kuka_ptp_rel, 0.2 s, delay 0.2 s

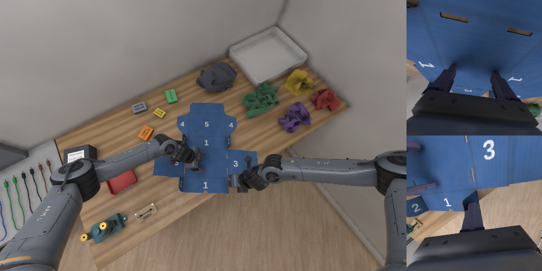R joints 63 42 -119 107 -32 -22 -38, 306 -130 60, 2 30 -95, -2 -95 -30, 0. L joints 45 22 -89 72 -41 -9 32, 414 4 20, -1 -48 -88, 100 -2 0, 79. Torso joints 713. Base. Head 0 69. Camera 216 0 900, 36 0 -93, 0 -100 0

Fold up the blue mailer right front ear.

R: PTP_REL {A1 -1.48, A2 -4.59, A3 0.26, A4 -4.11, A5 -2.18, A6 -1.24, A7 2.13}
L: PTP_REL {A1 0.01, A2 -0.08, A3 0.00, A4 -0.10, A5 0.01, A6 0.04, A7 -0.02}
L: GRIP(79.1)
